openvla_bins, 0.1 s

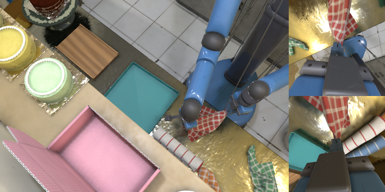R 195 132 1149, 6 37 93, 29 88 -37, 2. L 404 73 1145, -17 43 89, -22 -89 39, 2. Base. Camera 2078, -5 -33 -94

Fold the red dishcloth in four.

129 121 123 122 133 139 6 131 130 122 125 131 137 8 128 128 128
